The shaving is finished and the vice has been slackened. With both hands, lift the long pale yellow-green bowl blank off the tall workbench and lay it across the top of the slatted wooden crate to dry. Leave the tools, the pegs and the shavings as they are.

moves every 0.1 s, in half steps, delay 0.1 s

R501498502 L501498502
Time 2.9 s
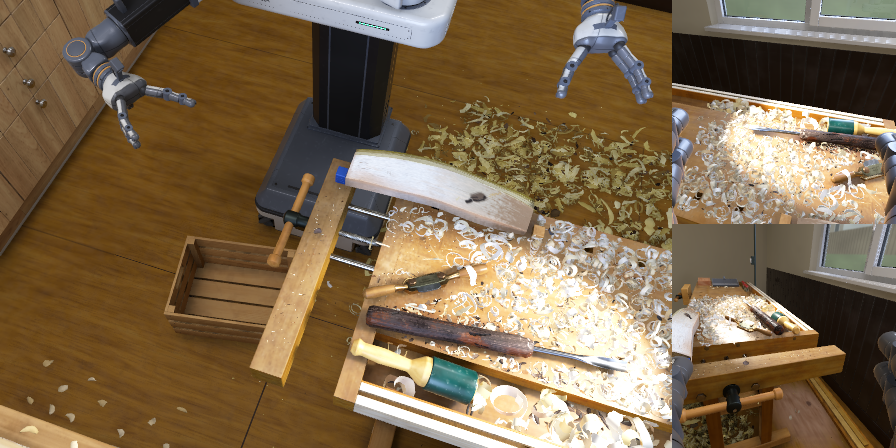C561 R425733440577507436437488423126t500425646i512574647m488574647e395724497 L636694430496529404400503505126t500575645i512426647m488426647e619683503

R513500499503498501500 L498502501501502497500
R530506495507496502500 L496508500504504494500
R554512490512492504500 L493516498506506489500
R572516487516488507500 L492524497507510484500
R589518487520486512500 L490530495507512480500
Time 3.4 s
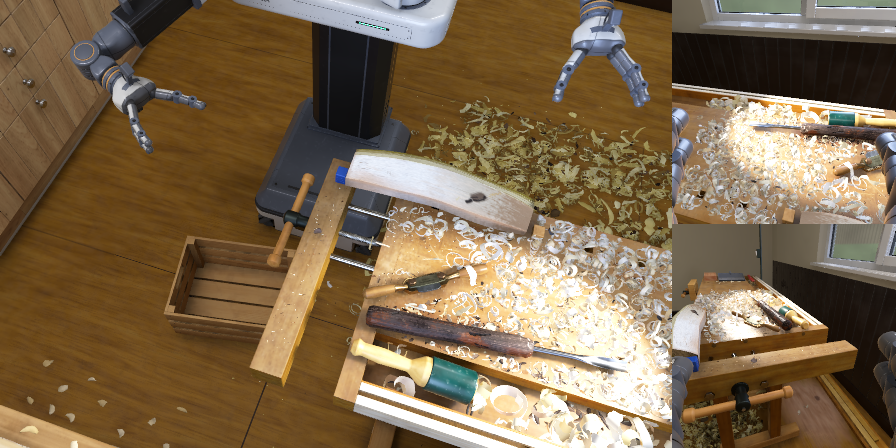C561 R435736438580513441442493419126t500425646i512574647m488574647e401722493 L635698429494532406401509510126t500575645i512426647m488426647e619684502

R601522489522486513500 L489534494510514477500
R607524493523484515500 L485536495512516476500
R608522497523484515500 L486538497512518476500
R610522501522484517500 L484538498510520477500
R611522504521486520500 L484538498510520477500
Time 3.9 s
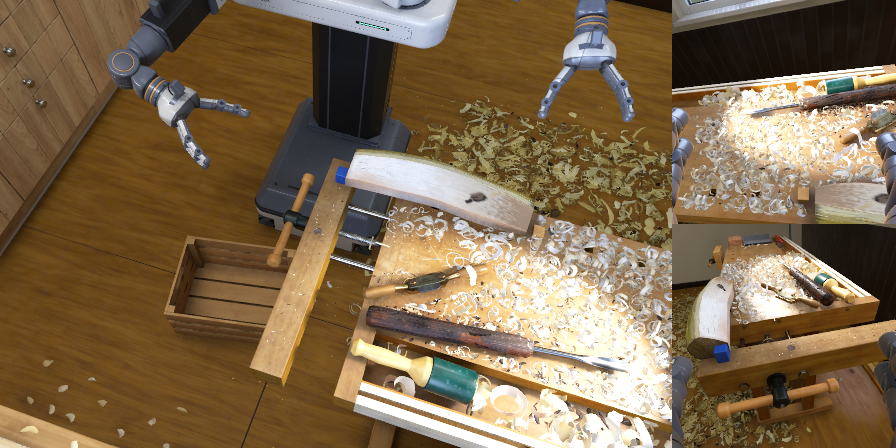C561 R462742437584534457453503412126t500425646i512574647m488574647e422717485 L631708428488543410407528525126t500575645i512426647m488426647e619687498

R610522507519486523500 L484538498512520476500
R609522511520486524500 L482540498511522474500
R609520516518486525500 L480542499511524474500
R609520520517486528500 L480544499511526474500
R603520522513488529500 L479544502511528474500
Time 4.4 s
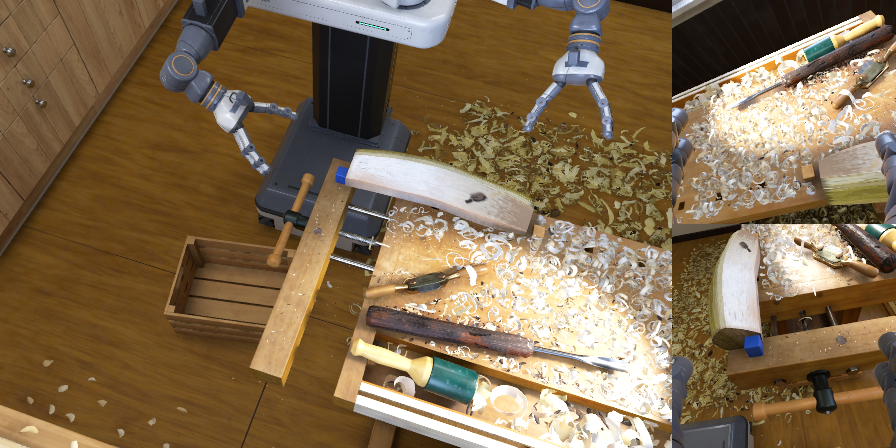C561 R490749441578557474463509407126t500425646i512574647m488574647e448711480 L626719427482554418422543546126t500575645i512426647m488426647e619690494

R599520524512488530500 L479544502511528474500
R594518526508490531500 L477544502510528477500
R590516527505492530500 L479544502510530477500
R585514525503494531500 L477544502510532477500
R578514525501494530500 L478542504510532477500
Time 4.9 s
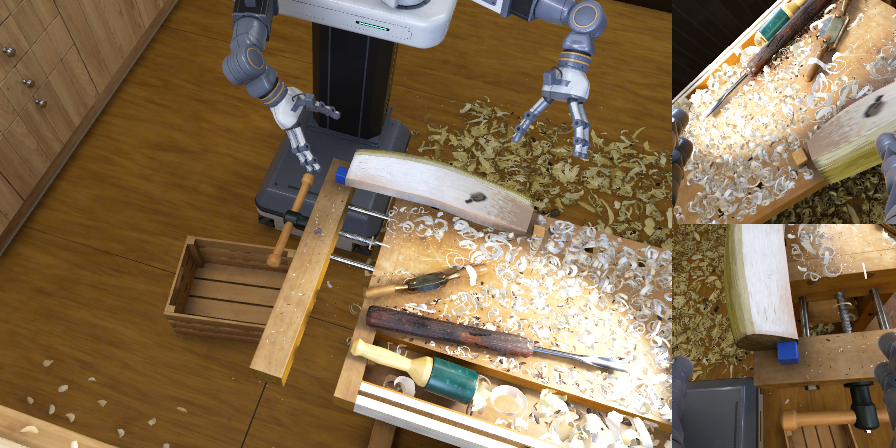C561 R513755447561577485469506405126t500425646i512574647m488574647e475706481 L621731428475566429448553567126t500575645i512426647m488426647e618694488

R573512523499494530500 L478542504511532479500
R569510523494496530500 L478542504509532479500
R563510519492498529500 L478542504507532480500
R558510518491498527500 L477542507508534482500
R554508513489500528500 L477540507508534482500
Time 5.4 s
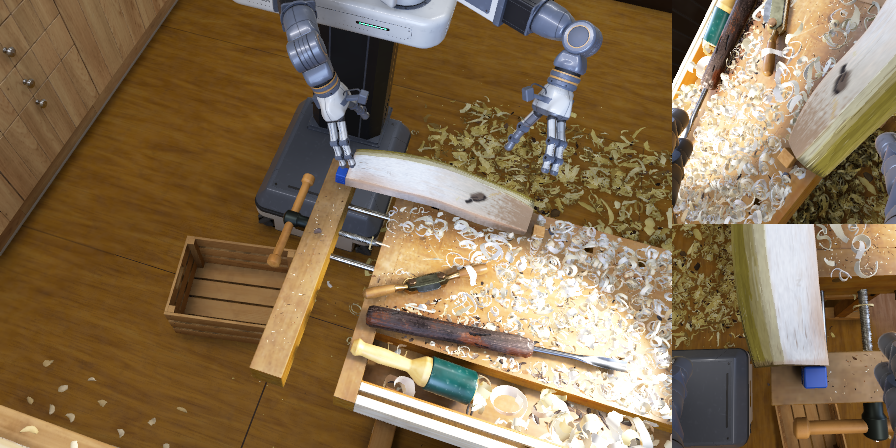C561 R529758452542589483472495404126t500425646i512574647m488574647e494703486 L616742428470575440475554580126t500575645i512426647m488426647e617697484

R553506510487500527500 L477540507508534482500
R550504508484500525500 L477538507509536484500
R547504505483500524500 L477540507509536486500
R546506502481502522500 L479538506508536486500
R544506498480502521500 L477538507508536486500
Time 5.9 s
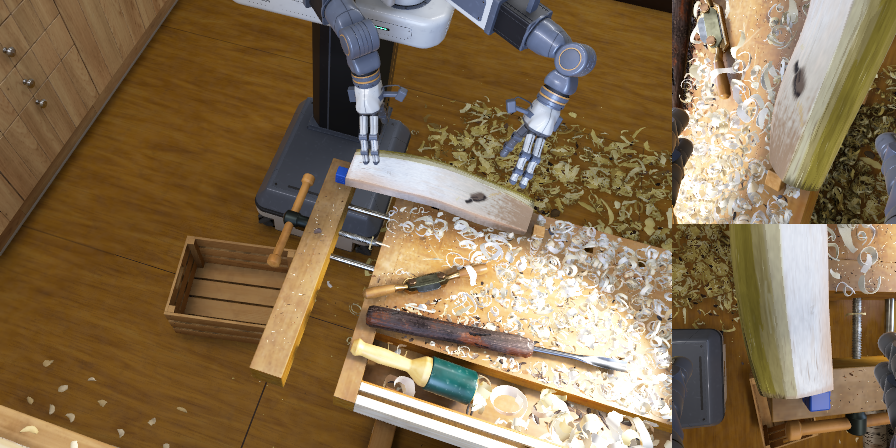C561 R541760454521594472475477406126t500425646i512574647m488574647e515702492 L611753430466583456509549587126t500575645i512426647m488426647e616702477

R539506496481502518500 L479534506506534487500
R534504493482502515500 L481530505505530490500
R526504494485502512500 L484522504503524492500
R518502497488500507500 L489516504504518494500
R508502499493500505500 L493508505503512497500
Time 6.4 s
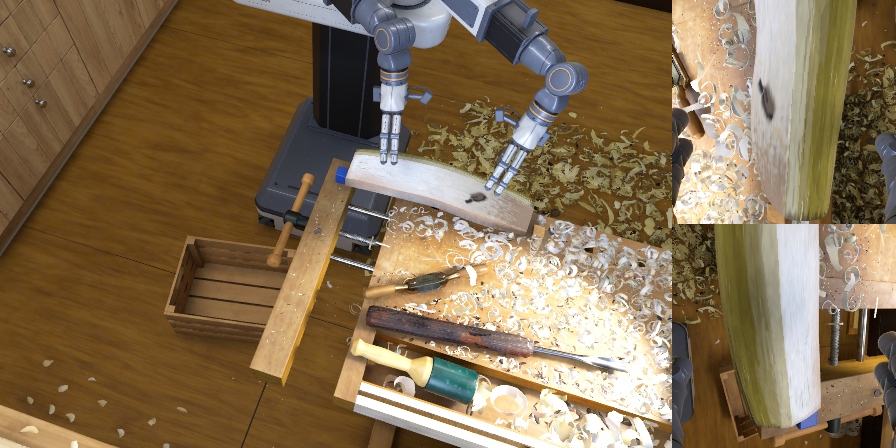C561 R550762452508590457478459411126t500425646i512574647m488574647e531706498 L606762432464588470537543582126t500575645i512426647m488426647e613707470

R503500501496500501500
L498498501
R498498501
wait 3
R497496503 L499494503
L497494503
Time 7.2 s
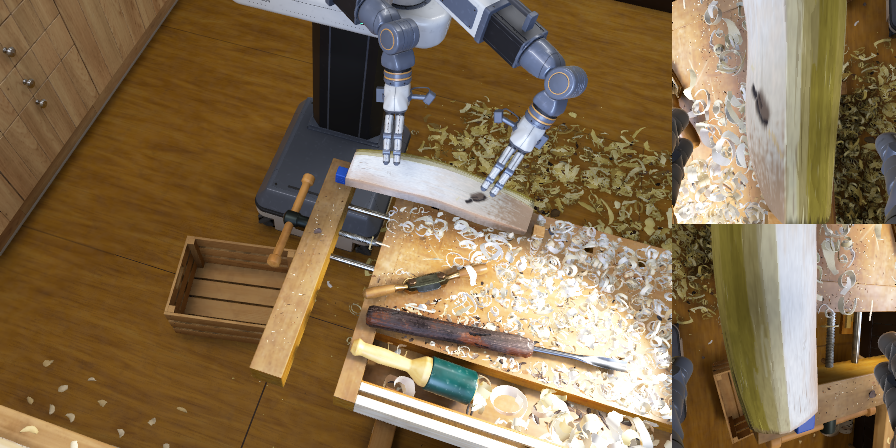C561 R551762451507589456478458412126t500425646i512574647m488574647e531706498 L606763432463589472539542582126t500575645i512426647m488426647e613707469

hold
hold
hold
R502512499 L497510499
R505528496 L494526496
R512546491 L488544492
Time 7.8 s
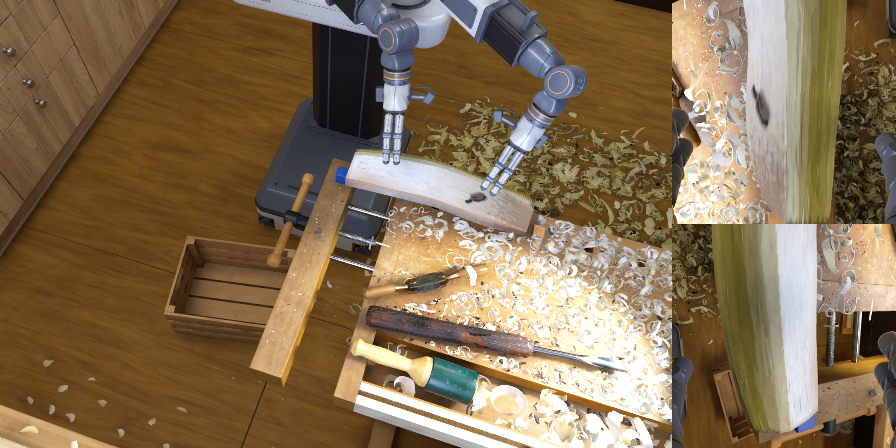C561 R551764451507589456478458412126t500425646i512574647m488574647e532708498 L605764432463589472539542582126t500575645i512426647m488426647e613709469

R514558486 L486556491
R512566482 L483562489
R509566479 L480562488
R505556481498500501500 L479554491
R502546484 L482544492
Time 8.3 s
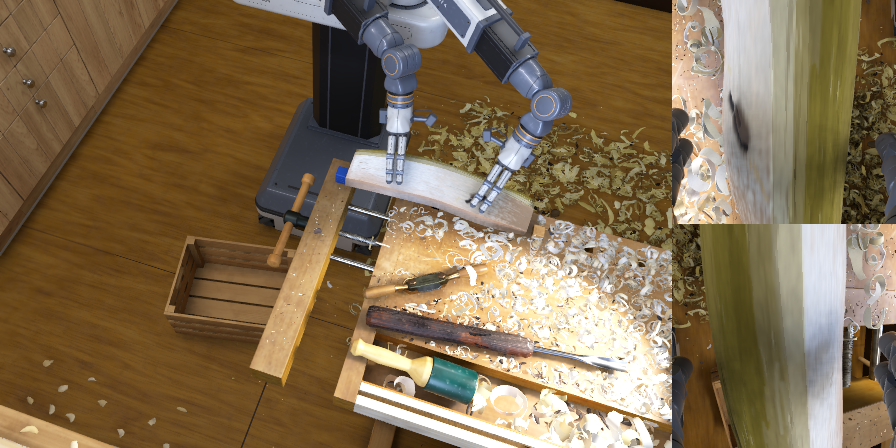C561 R554778448507589456478458412126t500425646i512574647m488574647e535719494 L602777429463589472539542582126t500575645i512426647m488426647e611719467

R502534489500500500500 L485532495
R501526491 L490524495
R500516494 L493516498
R500510496 L496510500
R499504498 L496502500
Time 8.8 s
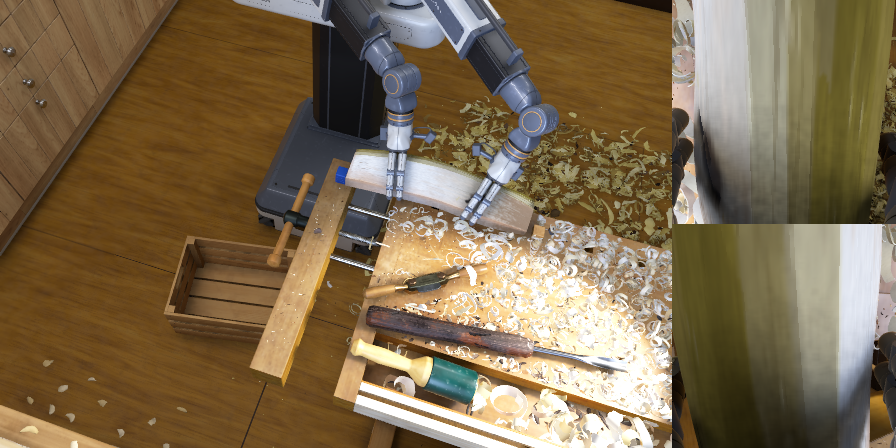C561 R555787444507589455478458412126t500425646i512574647m488574647e536727490 L599786427463589472539542582126t500575645i512426647m488426647e608727465

hold
hold
Rt500504500i500496500m500496500 Lt500496500i500504500m500504500
Rt500505500i500495500m500495500 Lt500495500i500505500m500505500
L499498503t500495500i500505500m500505500
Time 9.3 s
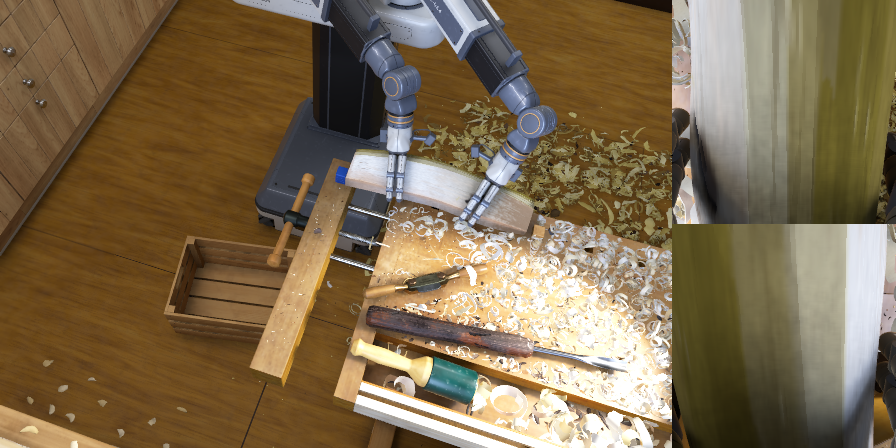C561 R555788444507589455478458412124t500428646i512570647m488570647e536727490 L598787427463589472539542582125t500572646i512430647m488430647e608727465

Rt500504500i500496500m500496500 Lt500496500i500504500m500504500
Rt500504500i500496500m500496500 Lt500496500i500505500m500505500
Ri500496500m500496500
Rt500503500i500496500m500496500 Lt500497500i500504500m500504500
Rt500503500i500496500m500496500 Lt500497500i500499500m500504500
Ri500496500m500496500 Lt500497500i500499500m500504500
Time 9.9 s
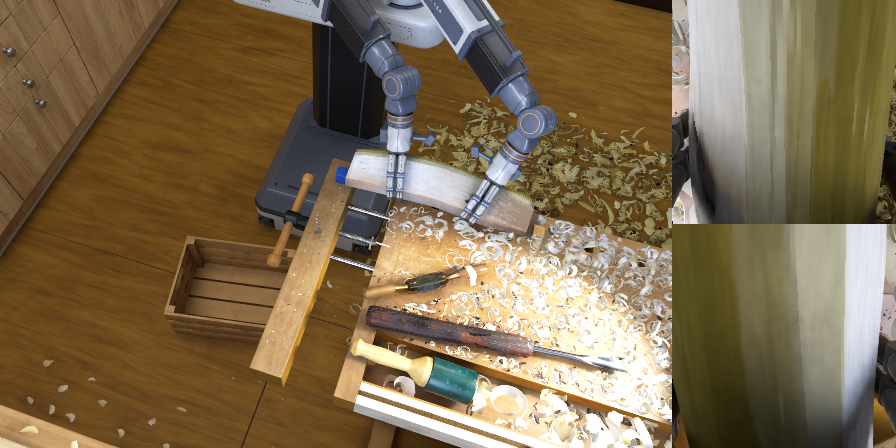C561 R555788444507589455478458412111t500435646i512563647m488563647e536727490 L598787427463589472539542582111t500565646i512436647m488437647e608727465

Rt500503500i500501500m500496500 Lt500497500m500500499
Rt500503500i500502500m500501500 Lt500497500m500498500
Rt500503500 Lt500497500m500498500
Rt500503500
Rt500503500 Lt500498500
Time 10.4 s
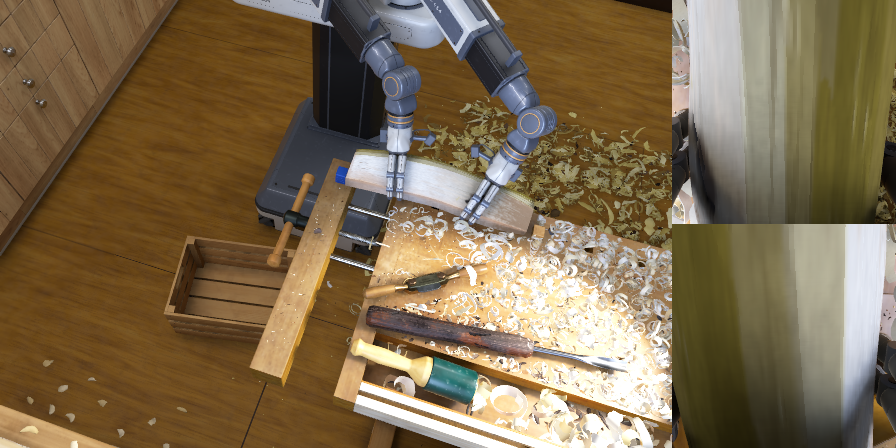C561 R555788444507589456478458412107t500439646i512565647m488563647e536727490 L598787427463589472539542582108t500561646i512434647m488436647e608727465

Rm500501500
Lt500498500
Rt500501500 Lt500502500
Lt500494501i500507501m500508501
Rm500501500 Lt500501500i500503500m500504500
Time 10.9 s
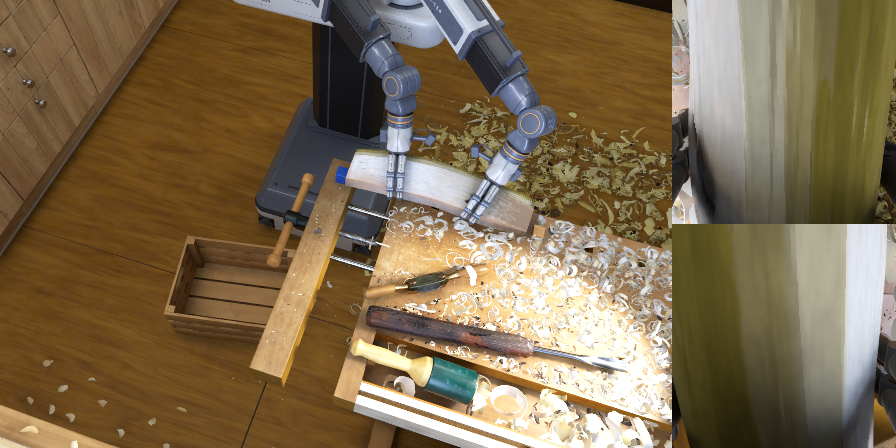C561 R555788444507589455478458412105t500442646i512565647m488564647e536727490 L598787427463589472539542582106t500559646i512435647m488437647e608727465

Ri500497501m500497501 Lt500499499i500499500m500501500
Rt500513501i500487502m500488502 Lt500501499i500498500m500498500
Rt500501500i500496500m500496500
Ri500502499m500503499 Lt500499500
Rt500495499 Lt500498500
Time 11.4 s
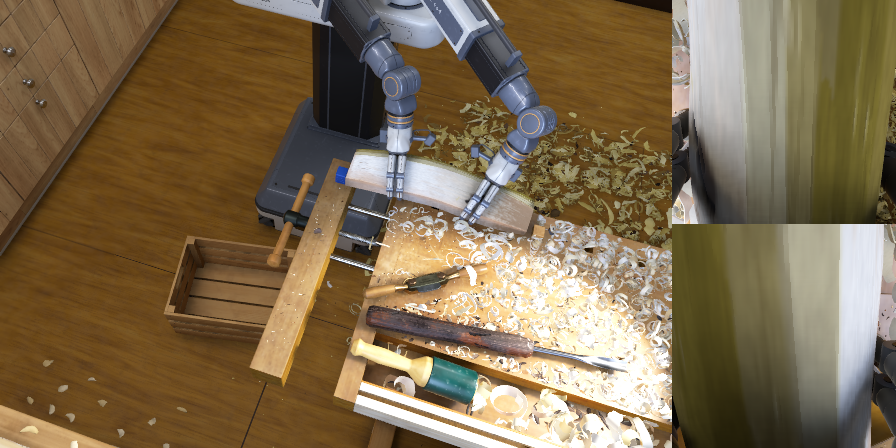C561 R555788443507589455478458412098t500446646i512562647m488560647e536727490 L598787427463589472539542582105t500558645i512435647m488437647e608727465

Lt500498500
Rt500501499
Rt500503500
hold
Rt500501500
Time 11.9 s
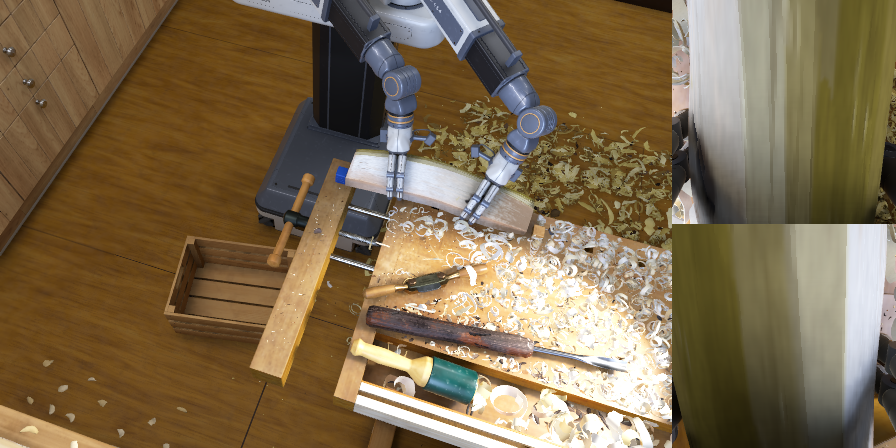C561 R555788444507589455478458412101t500446646i512565646m488564647e536727490 L598787427463589472539542582103t500556645i512435647m488437647e608727465

Rt500499500 Lt500496501i500506501m500507501
Lt500482501i500518503m500518502
Lt500468498i500529503m500529502
Rt500497501i500497501m500498501 Lt500469496i500529502m500528501
Rt500512501i500486502m500487502 Lt500476495i500528500m500527499
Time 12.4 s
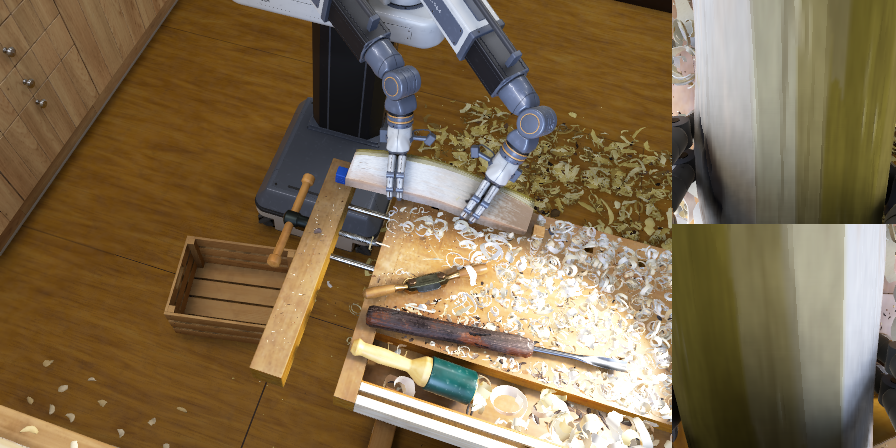C561 R555788444507589455478458412102t500445646i512565646m488564647e536727490 L598787426463589471539543582080t500541646i512442648m488446647e608727465

Rt500498500i500496500m500497500
Rt500499499i500501500m500502499
Lm500524500
Li500526500
Rt500501500m500502500
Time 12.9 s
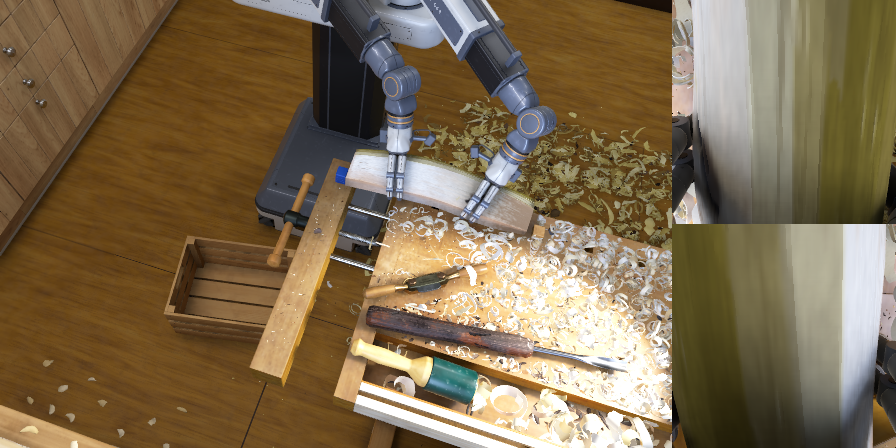C561 R555788444507589456478458412101t500445646i512563647m488562647e536727490 L598787426463588471539543581080t500543646i512443648m488447647e608727465

Rt500503500
hold
Rt500501500
Rt500499500
Rt500498500
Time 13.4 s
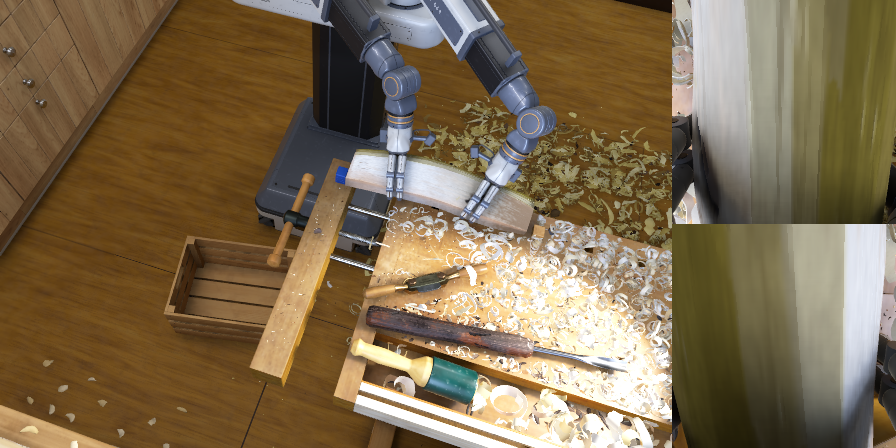C561 R555788444507589455478458412100t500447646i512564647m488564647e536727490 L598787426463588471539543581080t500543646i512443647m488447647e608727465

hold
Rt500497500i500498500m500498500
Rt500513501i500486502m500486502
Rt500528498i500475502m500475502
Rt500535496i500470502m500471502
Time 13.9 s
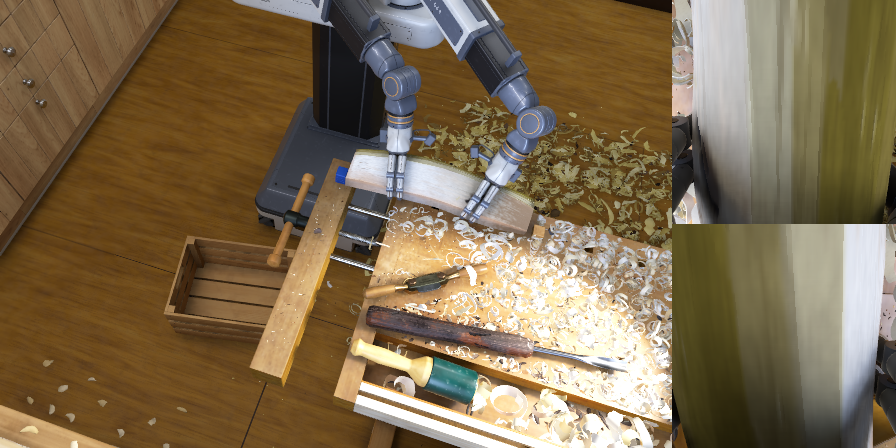C561 R555788443507589455478458412091t500451646i512560647m488559647e536727490 L598787426463588471539543581080t500543646i512443647m488447647e608727465

Rt500524496i500474501m500476501
Rt500522495i500471499m500475499
Rt500522496
hold
Rt500525495i500474500m500478500
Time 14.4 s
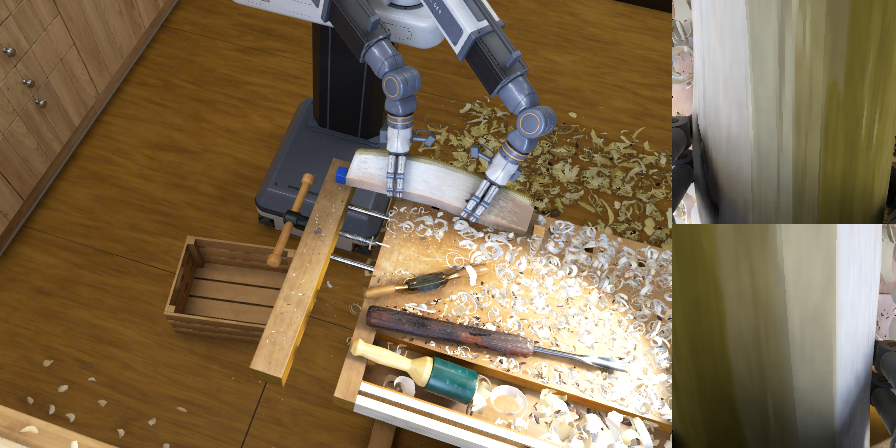C561 R555788443506589455478457413077t500458645i512555647m488552647e536727490 L598787427463588471539543581080t500543646i512443647m488447647e608727465

hold
hold
hold
hold
R500484504 L501484504
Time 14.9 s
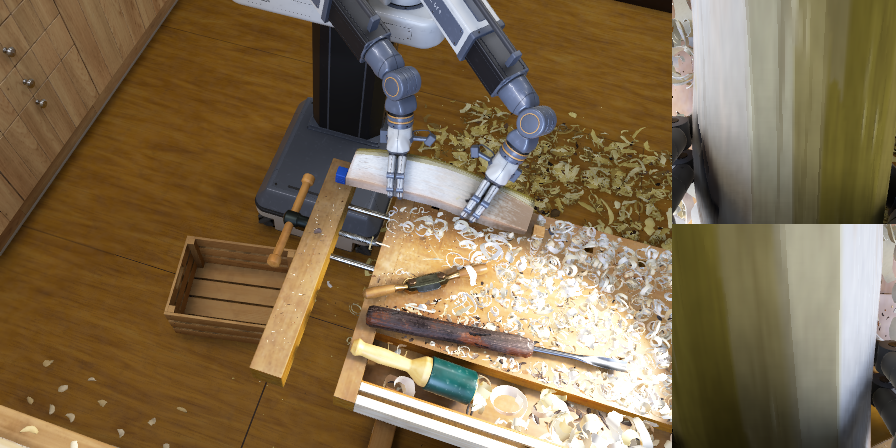C561 R555788443506589454478456413078t500459645i512555647m488552647e536728491 L598787427463588471539543581080t500543645i512443647m488447647e608727465

R500470504 L501470504
R500448504 L501448502
R497430503 L499430503i500523501m500522500
R496406506 L500406504
R493394505 L497394503
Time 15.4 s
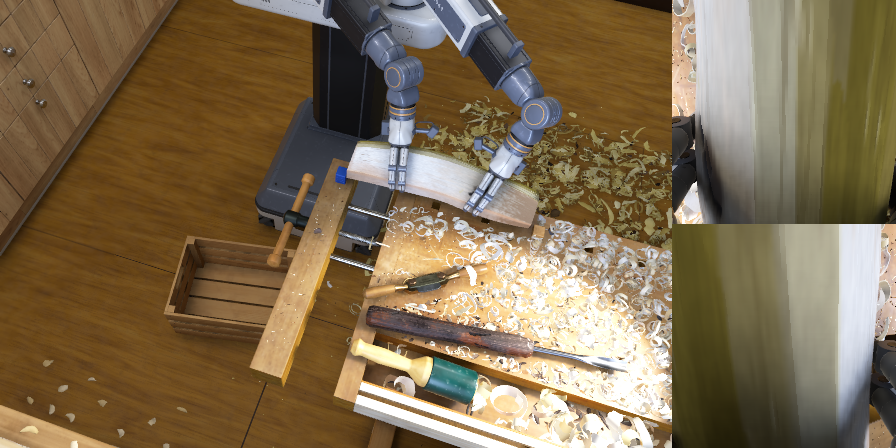C561 R555779444506589455478458412078t500458645i512555647m488552647e536721491 L598778427463589471539542582081t500544645i512445647m488448647e608721465

R470396499500498500500 L473396497500498500500
R440412489 L444410489
R409438481500496500500 L414436484500498500500
R393462479500496500500 L398460481500498500500
R383482481500496500500 L388480483500496500500
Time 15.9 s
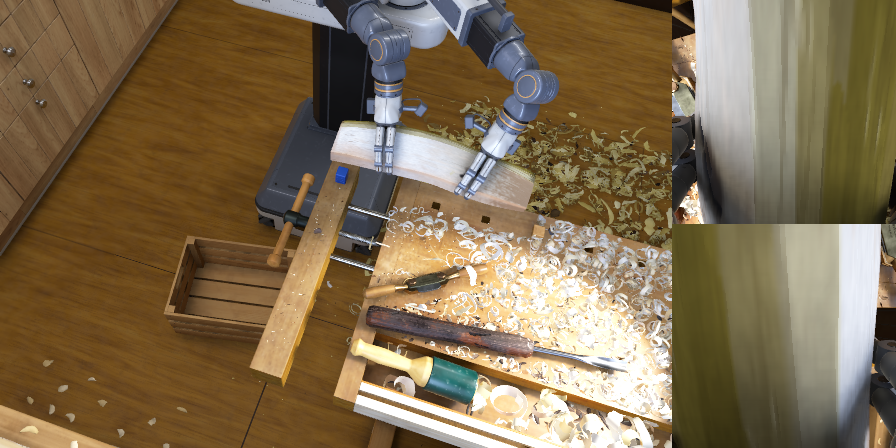C561 R543760440507589455479458412078t500458645i512555647m488552647e527704489 L586759424464589471538542583081t500544645i512445647m488448647e599704465

R381490482500496500500 L387488484
R381494486500496500500 L386490488500496500500
R380492489500496500500 L387490490498496501500
R379492491500494500500 L386490493498496501500
R378492494 L385490495
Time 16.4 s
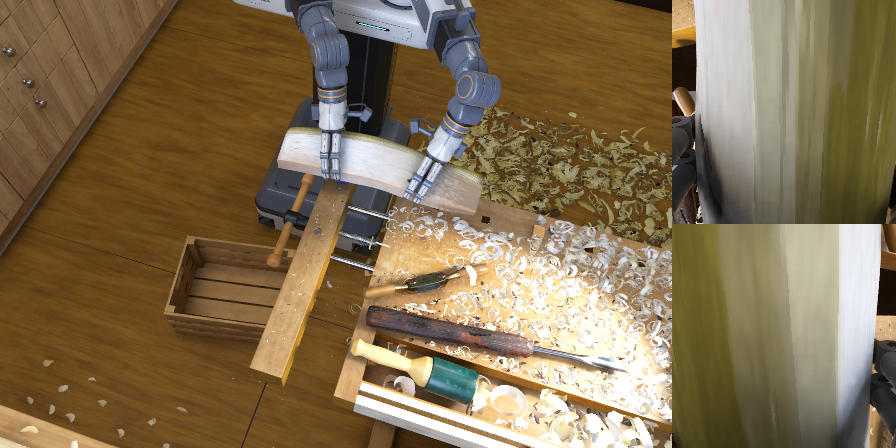C561 R514759435509589456482458411078t500458645i512555647m488552647e503703486 L557758420465589470535542584081t500545645i512445647m488448647e576703463

R379494497500496500500 L384492500498496501500
R380496501500496500500 L385494502498496501500
R379498504501494502500 L384496506498496501500
R378500506501494502500 L385498508498496501500
R380502510 L386500510
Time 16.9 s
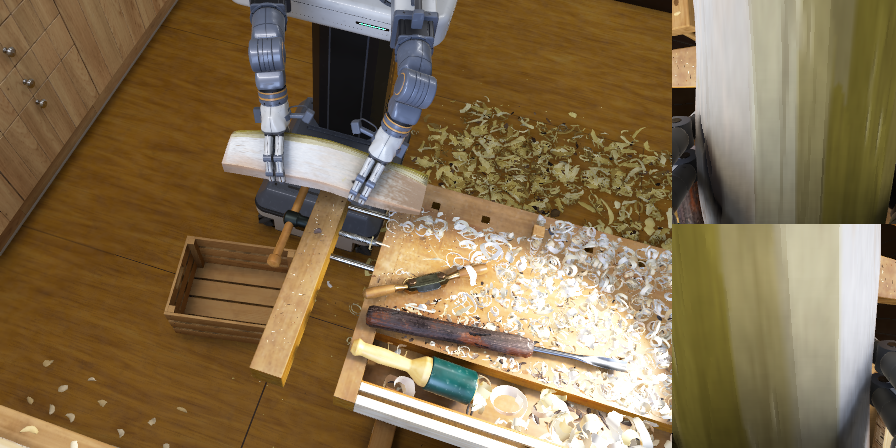C561 R484759433510589456485458411078t500458645i512555647m488552647e479704485 L528758420466589469533542585081t500545645i512445647m488448647e552703464

R381504514500494500500 L385502514498496501500
R382508516 L386504516
R381510518500494500500 L388508520499496503500
R384514521501494502500 L389512524501496502500
R385516525501494502500 L390514525500496500500
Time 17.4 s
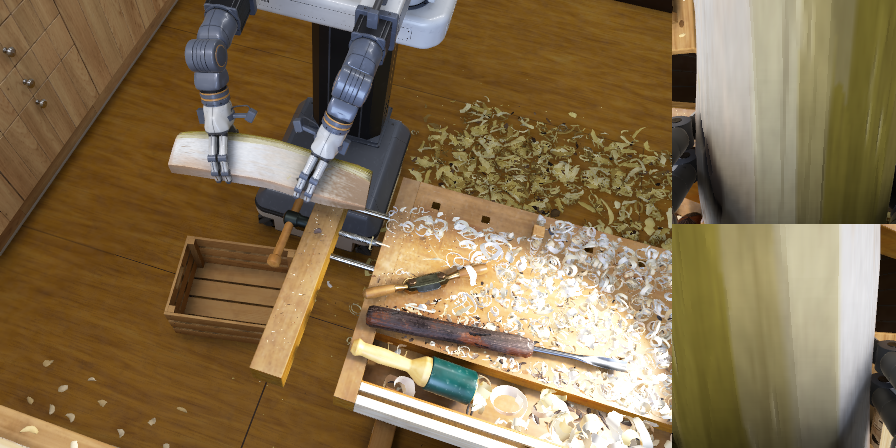C561 R454763435512589456487457411078t500458645i512555647m488552647e455706486 L499762424467589468530542586081t500545645i512445648m488449647e529706467

R387520529501494502500 L391516529498496501500
R387524531500494500500 L392520531499496503500
R389528534500494500500 L395526534499496503500
R392532536501494502500 L396530536498496501500
R397536538501494502500 L399536539500496500500
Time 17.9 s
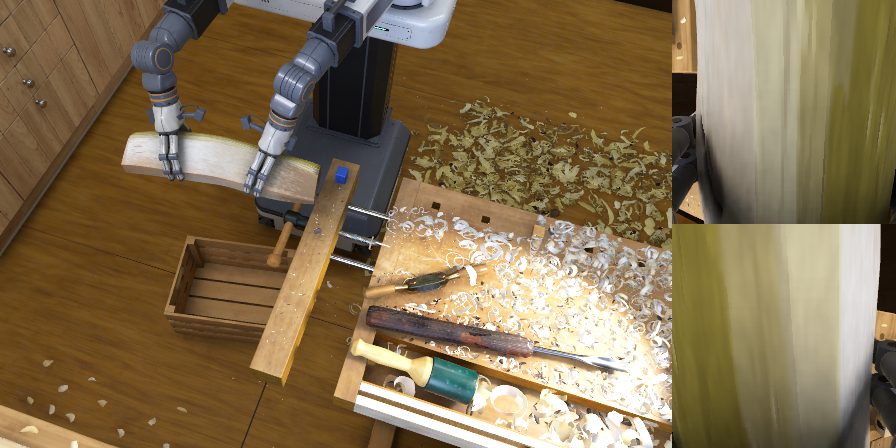C561 R426771441513589456490457410078t500458645i512555647m488552647e431712490 L471770431468589467527542587081t500545645i512445648m488449647e507712472

R399542539503494501500 L404540539501496502500
R406550539503494501500 L408548540499496503500
R410560539501494502500 L414556539499496503500
R422572537500494500500 L426570535
R436580533 L437578531
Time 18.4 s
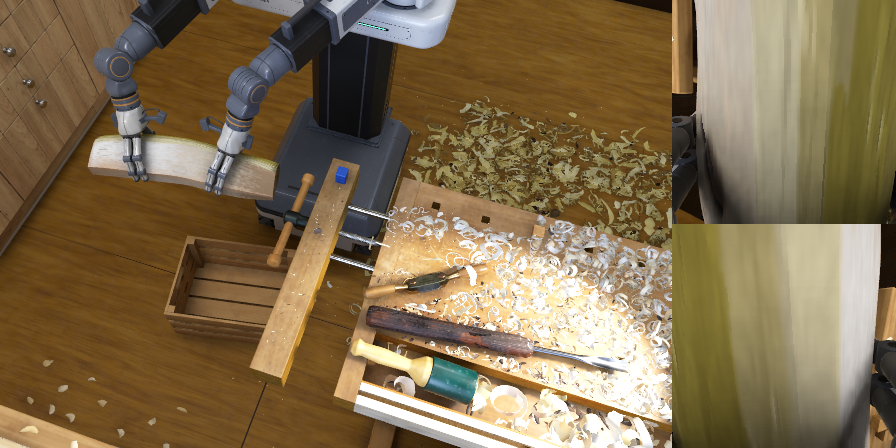C561 R402785449514589456492457410078t500458645i512555647m488552647e410723495 L447784441469589466525542587081t500545645i512445648m488449647e485723479

R457580523 L461580521500498500500
R478574515501496502500 L480572514
R493558509 L496556506
R500540506 L503538501
R501518504 L504516500
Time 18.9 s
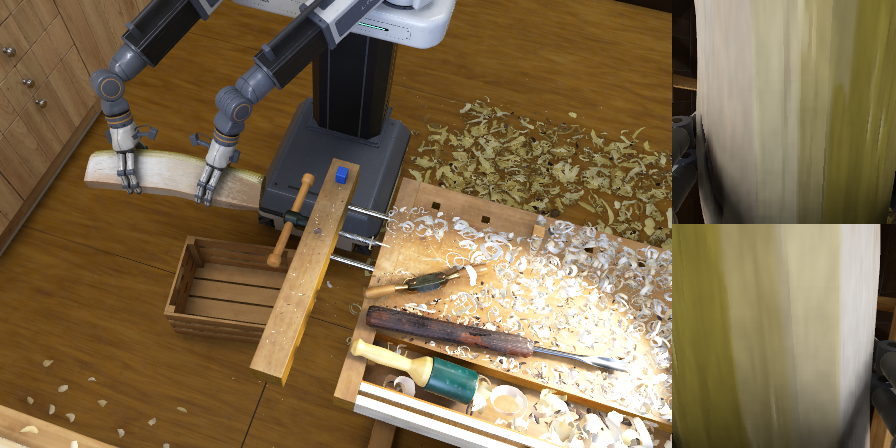C561 R393805453515589456493457410078t500458645i512555647m488552647e400740497 L439803444470589466524542588081t500545645i512445648m488449647e476740482

hold
hold
hold
R503494503 L506494498
R503500503e499504498 L506500498e505508496
R503512503e499516498 L506510500e504516499
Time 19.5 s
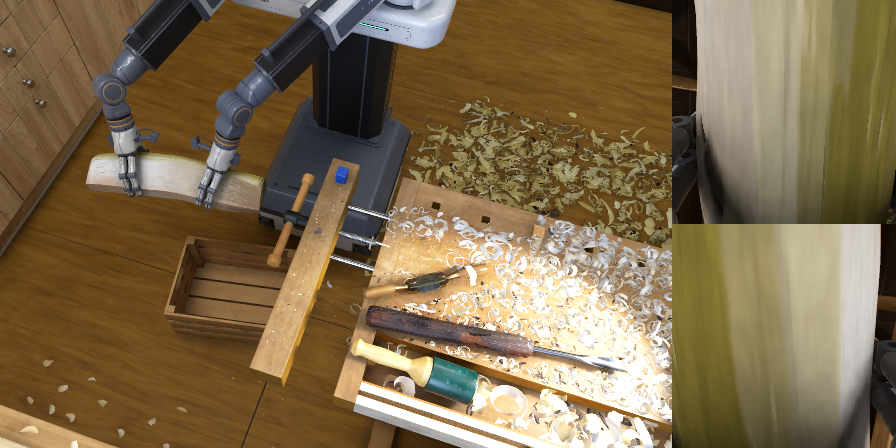C561 R394807453514589457493457410078t500458645i512555647m488552647e400743497 L439806444470589466524542588081t500545645i512445648m488449647e475742481

R501522504e499526498 L504520500e504528499
R501532504e499536498 L504530499e501536497
R501542504e499544496 L504540499e501546497
R503544503e499546498 L504542500e503548497
R503542503e499544498 L506540500e502546499
